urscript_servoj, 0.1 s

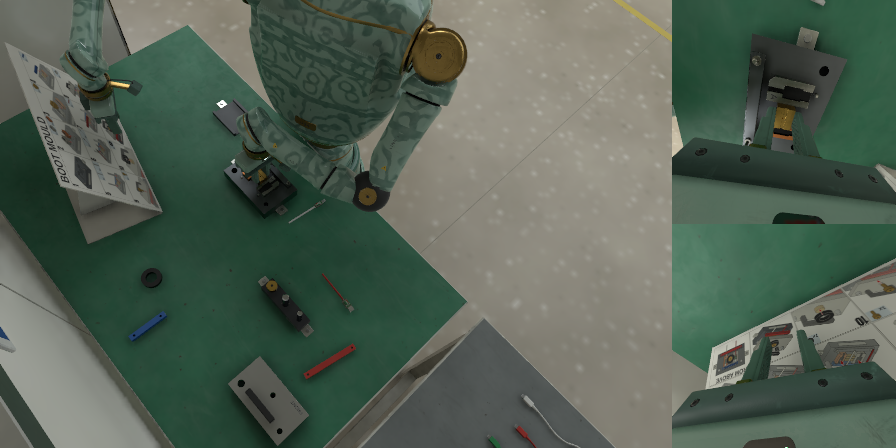R joints 32 81 -45 113 102 -92 104, 358 -430 115, 0 0 -100, 73 69 0, 36. L joints 49 3 -84 103 90 -127 28, 277 -59 57, -1 0 -100, 94 -34 -1, 24. Torso joints 371. Base. Camera 810 312 1162, -41 -11 -90, -45 89 10
servoj([0.5570, 1.4093, -0.7874, 1.9737, 1.7843, -1.6026, 1.8182]) # right
rq_move(172) # right
servoj([0.8638, 0.0511, -1.4678, 1.8049, 1.5792, -2.2108, 0.4901]) # left
rq_move(200) # left
set_torso([0.371])
set_base([0.000, 0.000, 0.0000])

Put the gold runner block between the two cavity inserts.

servoj([0.5582, 1.4072, -0.7873, 1.9715, 1.7851, -1.6050, 1.8182]) # right
servoj([0.8623, 0.0513, -1.4668, 1.7942, 1.5744, -2.2077, 0.4792]) # left
rq_move(255) # left
set_base([0.000, 0.000, 0.0002])
